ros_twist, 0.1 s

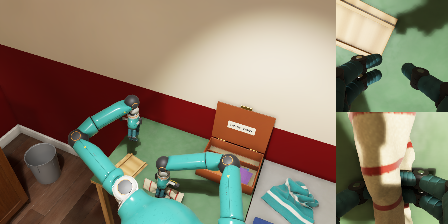R 309 172 1, -1 0 -100, -100 -8 1, 9, tips 0 -16 129, 12 9 130, -12 10 130. L 436 422 175, 1 0 -100, 97 26 1, 25, tips 0 21 145, 12 -20 146, -12 -21 146. Base. Camera -437 -284 1336, 65 38 -66, 51 -86 0

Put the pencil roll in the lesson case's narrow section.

right_twist: {linear: {x: 0.000, y: 0.000, z: 0.005}, angular: {x: 0.00, y: 0.00, z: 0.00}}
right_gripper: {position: 0.000}
right_thumb: {thumb_x: 0.000, thumb_y: 0.000, thumb_z: 0.000}
right_index: {index_x: 0.000, index_y: 0.000, index_z: 0.000}
right_middle: {middle_x: 0.000, middle_y: 0.000, middle_z: 0.000}
left_twist: {linear: {x: 0.000, y: 0.000, z: 0.000}, angular: {x: 0.00, y: 0.00, z: 0.00}}
left_gripper: {position: 0.025}
left_thumb: {thumb_x: 0.000, thumb_y: 0.000, thumb_z: 0.000}
left_index: {index_x: 0.000, index_y: 0.000, index_z: 0.000}
left_middle: {middle_x: 0.000, middle_y: 0.000, middle_z: 0.000}
cmd_vel: {linear: {x: 0.000, y: 0.000}, angular: {z: 0.00}}
